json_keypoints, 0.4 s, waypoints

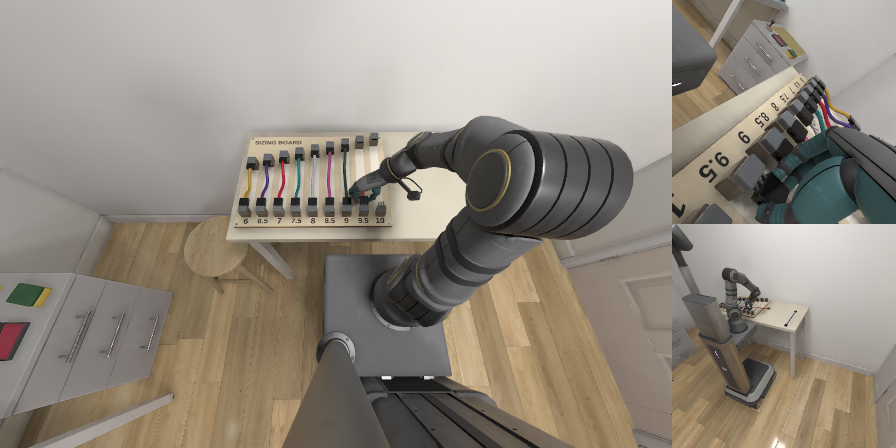R 332 77 850, 1 2 -100, 0 100 2, 20, tips 13 22 104, 18 54 106, 3 55 105. Base. Head 0 66. Camera -1 159 1416, 41 0 -91, 0 -100 0
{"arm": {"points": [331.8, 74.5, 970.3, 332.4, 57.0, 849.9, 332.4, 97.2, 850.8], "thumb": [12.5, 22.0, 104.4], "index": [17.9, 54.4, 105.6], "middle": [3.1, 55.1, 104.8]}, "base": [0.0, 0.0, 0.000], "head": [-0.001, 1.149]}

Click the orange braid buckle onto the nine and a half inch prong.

{"arm": {"points": [313.3, 72.0, 969.8, 313.6, 61.3, 849.6, 314.9, 87.2, 850.0], "thumb": [15.6, 48.1, 94.3], "index": [16.9, 35.9, 98.8], "middle": [3.5, 46.7, 101.3]}, "base": [0.1, 0.3, 0.000]}
